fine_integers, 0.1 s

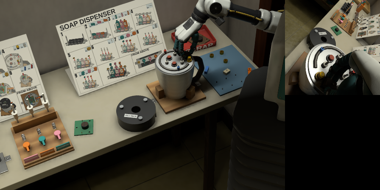R 411 -296 990, -1 -1 -100, 69 72 -1, 15, tips 15 33 123, 23 63 125, 6 64 125, -10 40 62, -21 40 56. Base. Camera -34 1037 2150, 32 -64 -70, -93 -37 -7
41099,-29604,98967,-11703,-29108,133,1524,1519,3332,12346,2333,6338,12509,593,6374,12500,-974,4033,6209,-2145,3961,5608,0,0,0

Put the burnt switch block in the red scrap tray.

41134,-29660,99832,-11700,-29120,122,54,1619,4132,12146,2333,5938,12409,593,5874,12400,-976,4135,6078,-2151,4064,5441,10,-2,1
